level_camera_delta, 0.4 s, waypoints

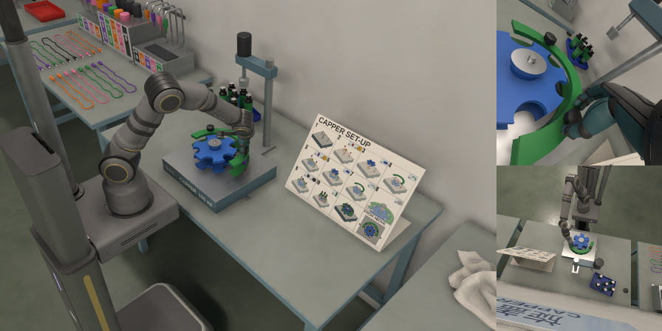R -5 933 1237, 0 100 0, 18 0 98, 40, tips 15 11 105, 20 64 106, 5 64 105. Base. Camera 1082, 1 63 77, 100 -1 0

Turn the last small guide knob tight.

R498498494500488500487t499512498i499494499m500496499 B500500500
